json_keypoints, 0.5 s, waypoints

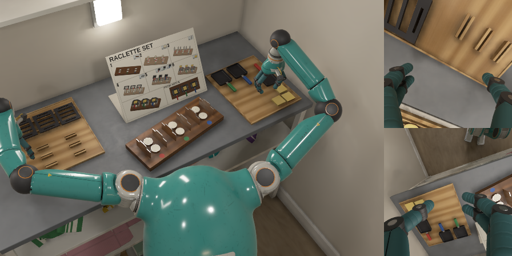R 467 -333 254, 1 1 -100, -14 99 0, 46, tips 0 -32 145, 12 31 146, -12 31 147. L 395 651 77, 1 0 -100, -62 -79 -1, 116, tips 0 67 145, 12 -65 147, -12 -66 147. Base. Camera -695 169 1431, 64 -11 -76, -13 -99 4
{"right": {"points": [466.7, -333.9, 373.9, 472.2, -366.0, 253.8, 462.6, -300.5, 254.1], "thumb": [0.0, -32.1, 145.2], "index": [11.5, 31.0, 146.3], "middle": [-11.5, 31.4, 146.7]}, "left": {"points": [393.3, 651.3, 196.7, 352.8, 598.0, 76.2, 436.4, 704.7, 77.2], "thumb": [0.0, 67.1, 145.5], "index": [11.5, -65.4, 146.6], "middle": [-11.5, -65.7, 146.7]}, "base": [0.0, 0.0, 0.000]}

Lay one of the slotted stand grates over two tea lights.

{"right": {"points": [467.0, -333.6, 373.9, 472.5, -366.0, 253.7, 462.9, -300.1, 254.0], "thumb": [0.0, -31.8, 145.3], "index": [11.5, 31.1, 146.3], "middle": [-11.5, 31.0, 146.6]}, "left": {"points": [393.8, 651.2, 196.6, 353.2, 597.9, 76.2, 436.8, 704.6, 77.1], "thumb": [0.0, 67.2, 145.4], "index": [11.5, -65.0, 146.9], "middle": [-11.5, -65.7, 146.8]}, "base": [-21.8, 52.3, -0.279]}
